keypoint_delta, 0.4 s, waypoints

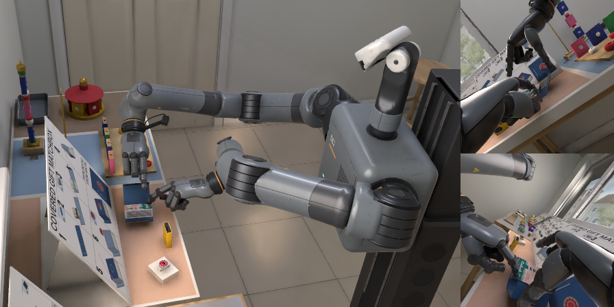R -167 943 1159, 10 89 -45, 6 -45 -89, 72, tips 17 -14 122, 29 105 124, 6 44 75, -13 40 67. L -87 1029 1148, -47 87 -14, 83 50 27, 0, tips 35 -77 95, 29 -108 121, 6 -40 65, -13 -38 59. Base. Camera 1781, 5 58 81, 100 -8 0

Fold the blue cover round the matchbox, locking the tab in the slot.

R499499496499500514499510510t500500500i500499500m500500501r500501500 L497505507506502501505503501t500500500i499512504m500500500r500500501 B500500499
